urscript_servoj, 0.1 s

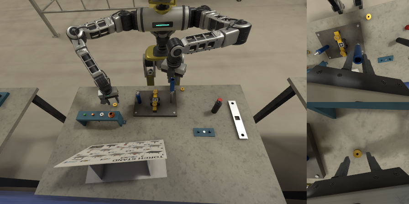R joints 99 60 -125 99 -89 63 23, 429 -329 44, 0 0 -100, 25 -97 0, 50. L joints 103 25 -93 100 -78 90 -129, 415 54 227, 0 0 -100, 42 91 0, 25. Torso joints 466. Base. Camera 915 9 800, -54 -8 -84, -4 100 -7
servoj([1.7283, 1.0400, -2.1753, 1.7269, -1.5583, 1.0962, 0.4019]) # right
rq_move(138) # right
servoj([1.8004, 0.4284, -1.6310, 1.7495, -1.3634, 1.5679, -2.2578]) # left
rq_move(197) # left
set_torso([0.466])
set_base([0.000, 0.000, 0.0000])

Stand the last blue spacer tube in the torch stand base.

servoj([1.7285, 1.0399, -2.1753, 1.7272, -1.5586, 1.0966, 0.4031]) # right
servoj([1.7913, 0.4290, -1.6363, 1.7528, -1.3733, 1.5600, -2.2559]) # left
rq_move(221) # left
set_base([0.000, 0.000, -0.0001])
